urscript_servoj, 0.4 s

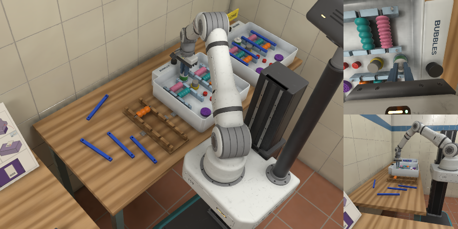R joints 120 54 83 0 44 56, -250 -546 82, 0 0 -100, 8 -100 0, 15. Torso joints 552. Base. Camera 712 370 1255, -47 -47 -75, -76 65 7
servoj([2.0888, 0.9409, 1.4401, 0.0047, 0.7606, 0.9730])
rq_move(220)
set_torso([0.552])
set_base([0.000, 0.000, 0.0000])

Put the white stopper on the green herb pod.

servoj([2.0898, 0.9314, 1.4415, 0.0097, 0.7721, 0.9684])
rq_move(203)
